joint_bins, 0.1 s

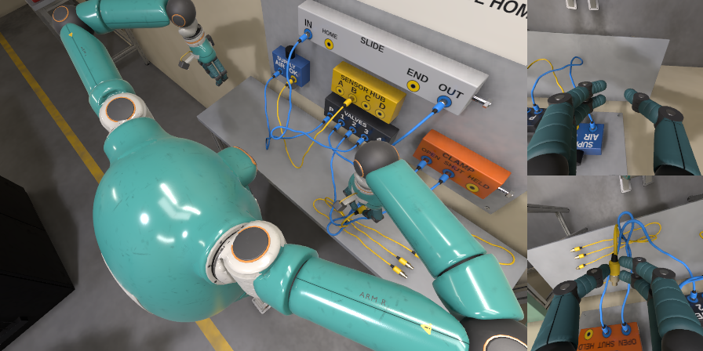R joints 96 96 -77 141 99 -80 -12, 312 -278 1003, 8 -2 -100, 21 98 -1, 9, tips 0 -14 145, 12 13 146, -12 12 146. L joints 100 105 -75 132 105 -83 -40, 341 328 1057, 13 0 -99, 0 100 0, 25, tips 0 22 145, 12 -20 146, -12 -21 146. Torso joints 474. Base. Camera 11 -368 1675, 26 44 -86, 72 -68 -13

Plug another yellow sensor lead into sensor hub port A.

133 116 132 127 133 124 126 0 128 128 128 128 128 128 128 128 128 128 128 128 128 128 128 128 50 128 128 128 128 128 128 128 128 128 128 128 128 128
